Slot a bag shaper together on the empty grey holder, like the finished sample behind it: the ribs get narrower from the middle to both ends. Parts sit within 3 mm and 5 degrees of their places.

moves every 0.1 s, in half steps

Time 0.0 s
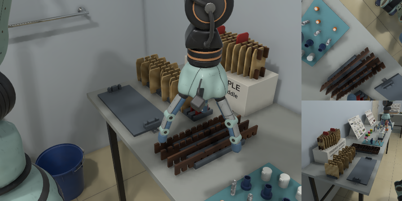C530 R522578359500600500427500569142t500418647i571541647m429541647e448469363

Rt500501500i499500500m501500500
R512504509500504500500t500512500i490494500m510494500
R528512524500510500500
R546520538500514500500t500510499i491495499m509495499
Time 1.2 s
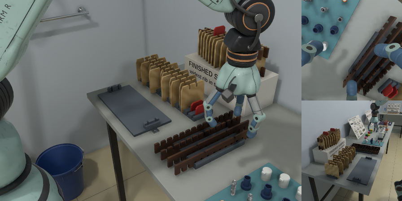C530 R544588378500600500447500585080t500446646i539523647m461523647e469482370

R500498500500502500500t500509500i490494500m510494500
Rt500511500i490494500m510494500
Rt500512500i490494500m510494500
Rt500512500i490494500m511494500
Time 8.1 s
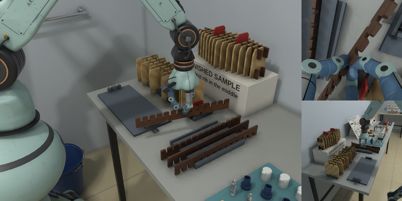C530 R519615434501600500472501596000t500489645i504504645m494504644e461489424

R446500532500538500500
R446500532500538500500
R448500533500538503500
R452500536500536503500
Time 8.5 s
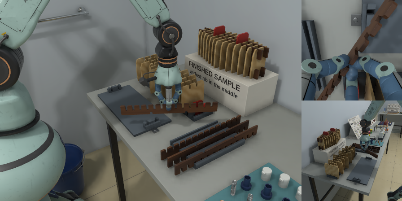C530 R509615441500600499498501600000t500489645i504504645m494504644e455485428

R453502537500536500500
R451500538500538500500
R452500540500538500500
R456502542501538502500
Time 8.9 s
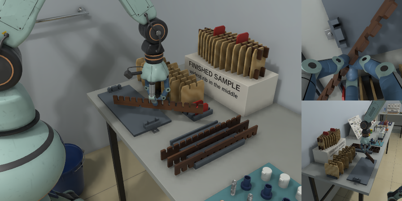C530 R497615450500600499529501596000t500489645i504504645m494504644e450482432

R458502544500538503500
R459502545498538501500
R459502545500538500500
R460502547500538500500
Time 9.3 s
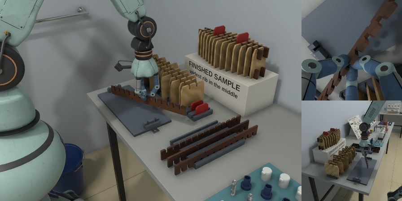C530 R488615460499600499555501583000t500489645i504504645m494504644e446481436

R464502549501538502500
R465502550501538502500
R464502549500538500500
R464504549500538500500
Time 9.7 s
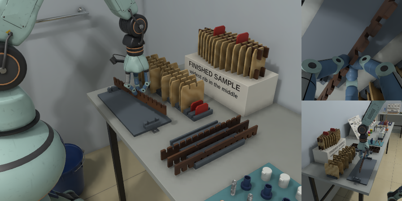C530 R480616471499600499577502564000t500489645i504504645m494504644e443481441

R471512541500530500500
R480524527501520502500
R489524513501510502500
hold
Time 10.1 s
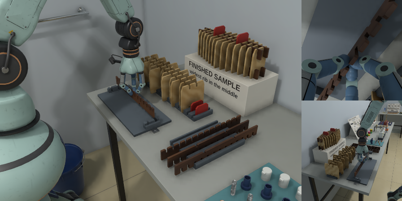C530 R476620476498600499585502553000t500489645i504504645m494504644e443484445

R500502500
R500500500
hold
R502502503
R503508508503496500500
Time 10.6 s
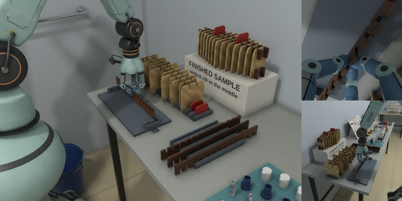C530 R476620477498600499585502553000t500489645i504504645m494504644e443484446

R503510508504494502500
R501510504504496502500
R500512503504500502500
R498518501
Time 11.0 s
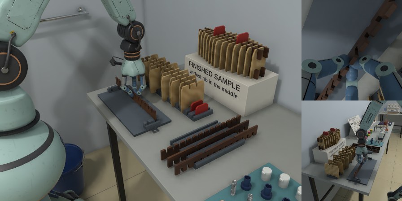C530 R476623478497600502583502555000t500489645i504504645m494504644e445486447

R499516498
R502508496
R502506496
R500512500499500498500
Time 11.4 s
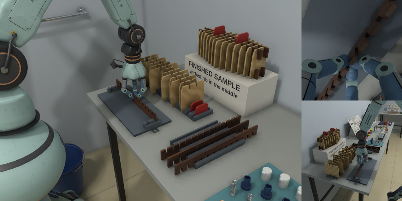C530 R477625478497600502583502555000t500489645i504504645m494504644e446487448

R498514501498500497500
R498514501
R500508500497500500500
R500504500
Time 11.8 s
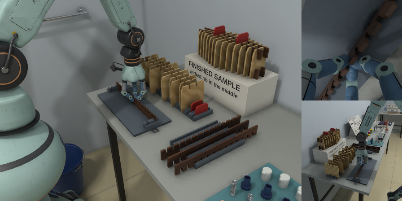C530 R477628478498600501583501555000t500489645i504504645m494504644e447489449

hold
hold
Rt500512493i485491489m515491490
Rt500499500i499500500m501500500
Rt500498500i502501500m498501500
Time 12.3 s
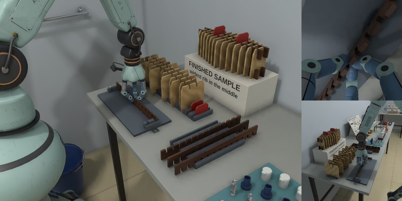C530 R477628478498600500583502555003t500487646i505505646m493505645e447489449

Rt500496500i503502500m497502500
Rt500494500i509504500m495503500
Rt500493500i511504500m494503501
Rt500498501i509503501m494503502
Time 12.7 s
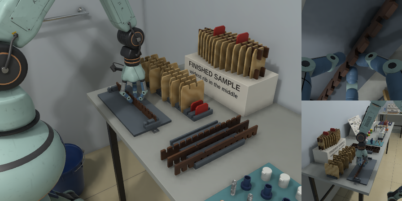C530 R476628478498600500583502555018t500480646i514509646m487508645e447489450

hold
R502482499
R505452496
R515442487500492500500m499500500
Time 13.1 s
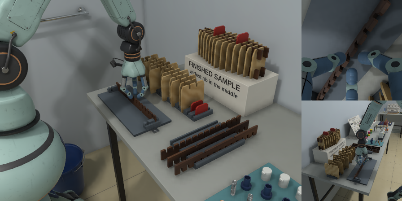C530 R477622477498600500583501556021t500481647i517510646m485509647e445486447

R529460471500478500500
R542482459500466500500
R550494453500462500500
R552498449500462500500
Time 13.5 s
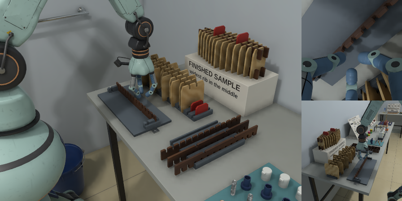C530 R487618468498600500566501575022t500481647i517510646m484509647e446483441

R554500448499462498500
R552502449499462498500
R552502449500462500500
R552500449500462500500
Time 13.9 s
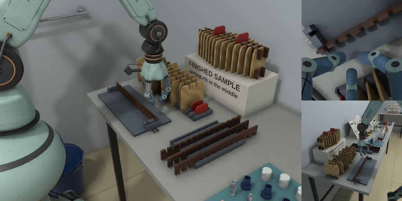C530 R498618456498600500542501591022t500481647i517510646m484509647e452485436

R554500448499460498500
R554500448500460497500
R552500449500462497500
R552500449499462498500
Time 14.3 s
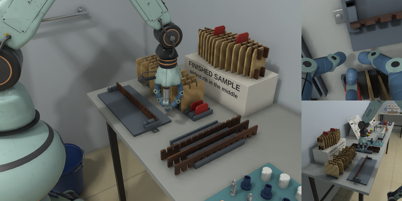C530 R510618445499600500513500599022t500481647i517510646m484509647e457487431

R554500448499462498500
R554500448499462498500
R552500449499462498500
R552500449499462498500
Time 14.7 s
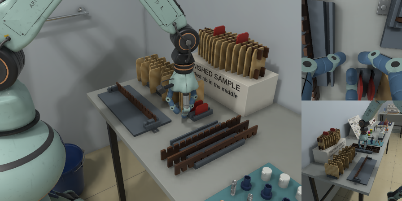C530 R522618433500600499484501599022t500481647i517510646m484509647e463491425

R552500449500462500500
R551502451502462499500
R549508452500462497500
R540514460499466498500
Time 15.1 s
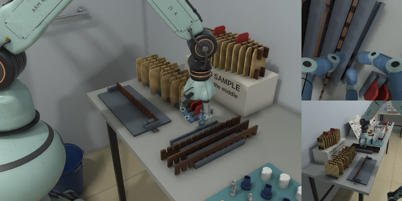C530 R533619423501600500457500590022t500481647i517510646m484509647e469495420

R527522473499472498500
R513520488499482498500
R505510496
hold
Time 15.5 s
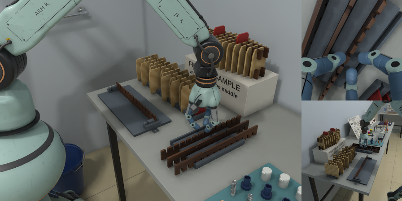C530 R535622420501600500447501585022t500481647i517510646m484509647e472499418

hold
R499512498
R499526498501500502500
R500532500
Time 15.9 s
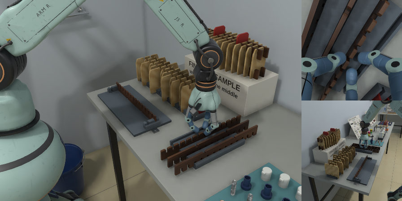C530 R535625420500600500447500585022t500481647i517510646m484509647e473501418

R502526499
R500516500
hold
R500500500
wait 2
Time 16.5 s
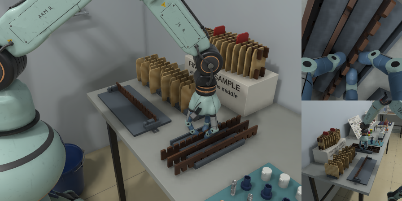C530 R535629420500600500447500585022t500481647i517510646m484509647e475503418

hold
Rt500505500i496498500m504498500
hold
Rt500505500i496498500m504497500
Rt500505500i496497500m505497500
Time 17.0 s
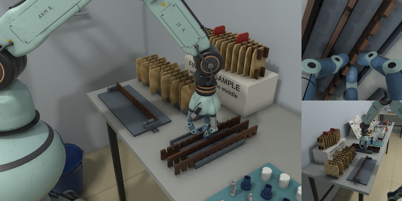C530 R535629420500600500447500585012t500487647i513508647m488507647e475503418

Rt500505500i496497500
Rt500500499i496497500m500500499
Ri495497499m499500499
Rt500502499i499499499m501499499
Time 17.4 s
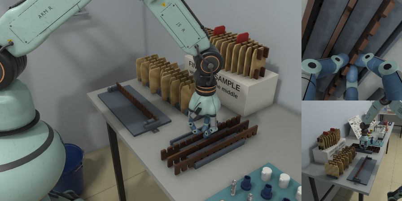C530 R535629420500600500447500585009t500487647i510506647m489507646e475503418

Rt500513495i489493493m513492493
Rt500523488i479487483m525485483
Rt500528482i472482475m529482475
Ri475482477m525482478
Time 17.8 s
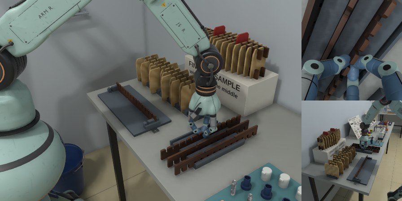C530 R535629420500600500447500585000t500490646i506505645m495505644e475503418

R500482500t500526483i474483477m526483477
R500452500
R491434504500506500500
R475440513500514500500m525483477
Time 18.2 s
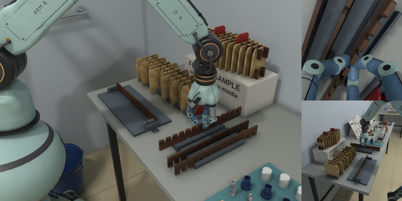C530 R534618420501600500450500587000t500490646i506505645m495505644e471498418

R458458524500524500500
R444482529500532500500
R438496531500536503500
R438498533500538503500
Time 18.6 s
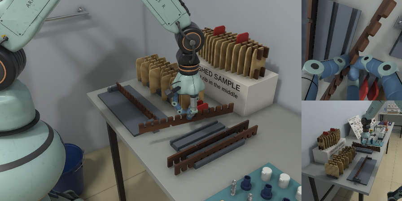C530 R522615427500600500473500596000t500490646i506505645m495505644e463489421

R436500535500538500500
R437500536500538500500
R438500538500538503500
R441500538500538503500
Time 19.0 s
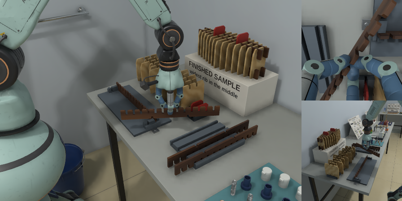C530 R510615434500600499498501600000t500490646i506505645m495505644e456484425

R442500540500538500500
R445500543500538500500
R445502543501538502500
R446502545501538502500
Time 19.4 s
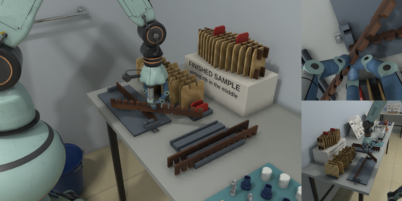C530 R496615445500600499530501595000t500490646i506505645m495505644e450481429

R448500548498538501500
R449500549498538501500
R451502551501538502500
R452502553501538502500
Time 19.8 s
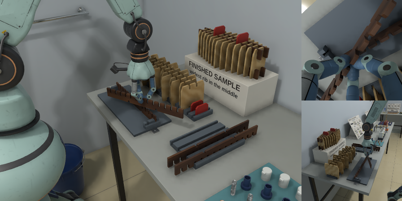C530 R486615454500600499553501585000t500490646i506505645m495505644e444479434

R453502554500538500500
R453502554500538500500
R453502554501538502500
R455504553501538502500
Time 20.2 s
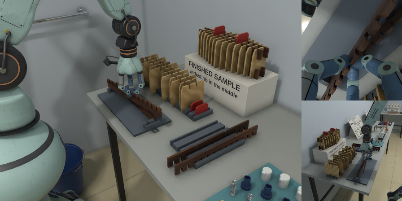C530 R474616468499600499578502563000t500490646i506505645m495505644e440479439

R463512544500530500500
R477526529500518500500
R488526514501510502500
R495512504
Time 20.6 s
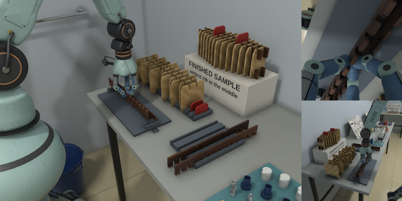C530 R470620473498600499585502552000t500490646i506505645m495505644e440482444

R500502500
hold
hold
R500508500503500500500
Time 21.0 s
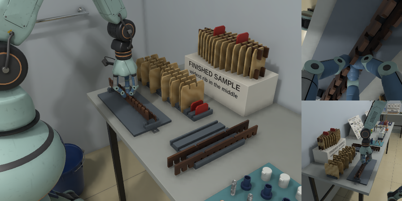C530 R470621473498600499585502553000t500490646i506505645m495505644e440482445

R498514501504502502500
R498518501
R500520500501500502500
R500514497
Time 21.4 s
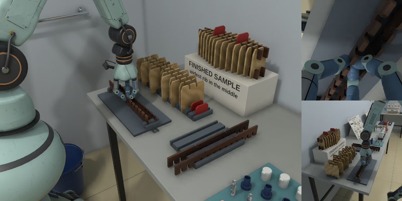C530 R469624474497600501585502552000t500490646i506505645m495505644e442484446

R502506496
R500508497499500498500
R500512500498500497500
R500514503
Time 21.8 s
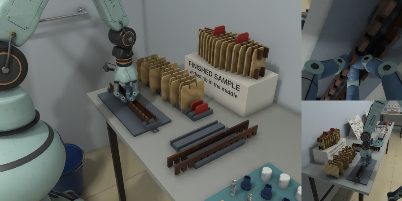C530 R470627473498600500585502552000t500490646i506505645m495505644e443485447

R500512503497500500500
R500508500
hold
hold
Rt500514493i486490490m514490490
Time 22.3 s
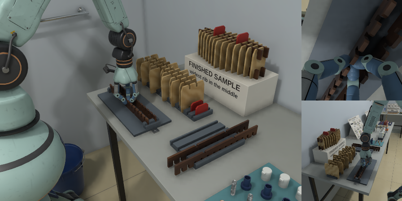C530 R470628473498600499585502552000t500490646i506505645m495505644e444487448

Rt500499500i499500500m501500500
Rt500498500i502501500m498501500
Rt500496500i503502500m497502500
Rt500497499i503501499m497501499
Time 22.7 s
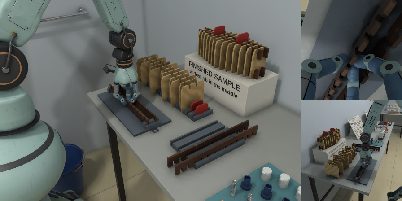C530 R470628473498600499585502552006t500487647i508507645m493507645e444487449

Rm498501500
Rt500498500i502501501m497501501
Ri503501501m496501501
R500484500i503501501m496500501
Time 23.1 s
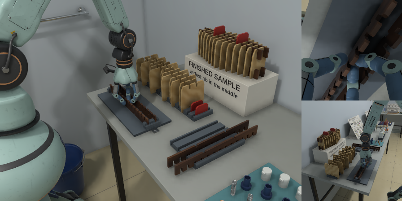C530 R470628473498600499585502552013t500484646i511508645m489508645e444487449

R501454502i503500501m496500501
R503440508500492500500
R507442520500478500500
R510448530500468500500m499500501
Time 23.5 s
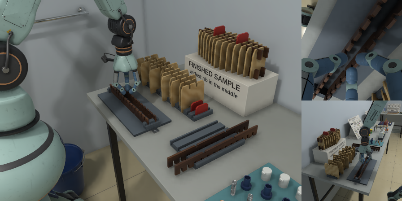C530 R471616476499600499579502561016t500484647i513508646m486508646e439481444

R513452535500466500500
R513454535500464500500i501500500
R512456536500464500500
R513462538500464500500
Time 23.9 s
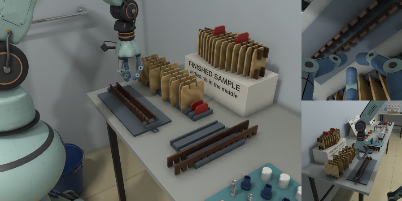C530 R473607483499600499562502578017t500484647i514508646m486508647e435478442

R514468539500464500500
R515474544502464499500
R517480547503464500500
R518488549501464502500
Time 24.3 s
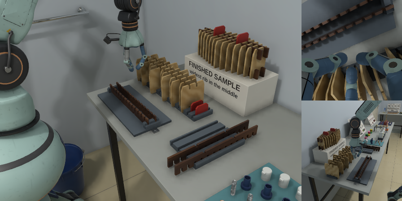C530 R477600494499600499535501594017t500484647i514508646m486508647e435479444

R518494551500466500500
R517498554502466499500
R519502556502464499500
R520504555500464500500
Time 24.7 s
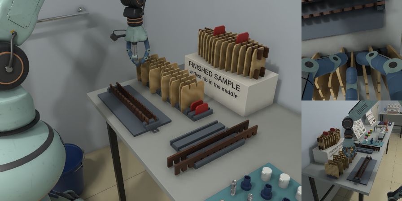C530 R481600506500600499509501600017t500484647i514508646m486508647e438484450

R521504556500464500500
R519504556502464499500
R519506556502464499500
R519504556502464499500
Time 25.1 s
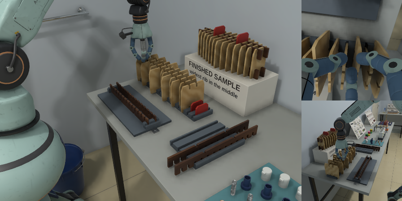C530 R485601518500600499482501598017t500484647i514508646m486508647e441491458

R520504557503464500500
R520504557503464500500
R520504555502466499500
R518504549502470499500
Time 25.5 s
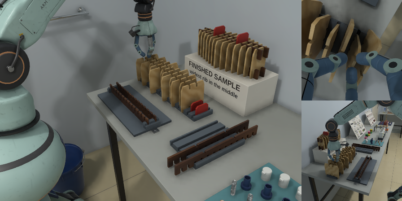C530 R490601530500600500456500590017t500484647i514508646m486508647e444500465

R513504538502476499500
R508502524502484499500
R503500510
hold
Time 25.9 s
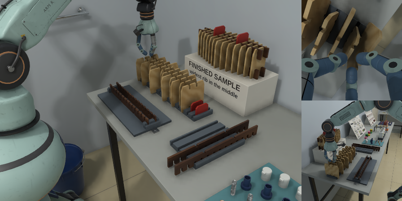C530 R491602534501600500447500585017t500484647i514508646m486508647e445505468

hold
hold
R502514499
R502526499
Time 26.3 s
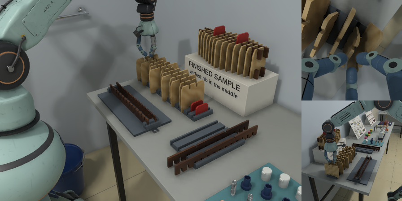C530 R491604534501600501448500585017t500484647i514508646m486508647e445506468

R500532500
R500528500
R500516500
hold
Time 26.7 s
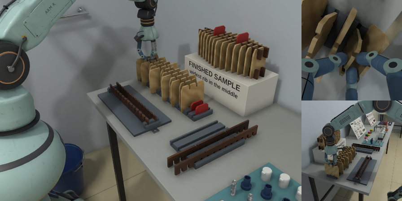C530 R491608534501600501448500585017t500484647i514508646m486508647e446508469

hold
Rt500505500i496498500m505498500
hold
Rt500505500m505497500
Rt500500499i501500500m505497500
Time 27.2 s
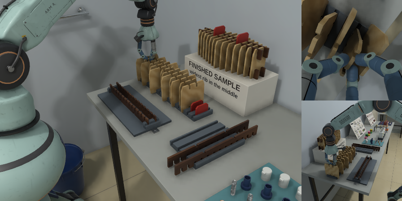C530 R491608534501600501448500585010t500487647i511507647m490507647e446508469

Rt500499499i501500500m505496499
hold
Rt500510496i490494495m509494494
Rt500519491i480489488m517489487
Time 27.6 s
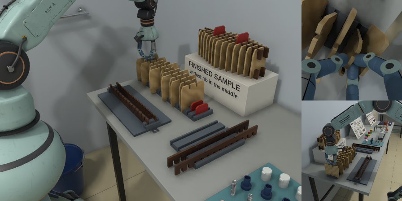C530 R491608534501600501448500585004t500488646i508506645m495505646e446508469

R500494500t500524487i476486482m522485481
R499470498t500522487i480486484m520484482
R495440496i479486483
R483416490t500520488
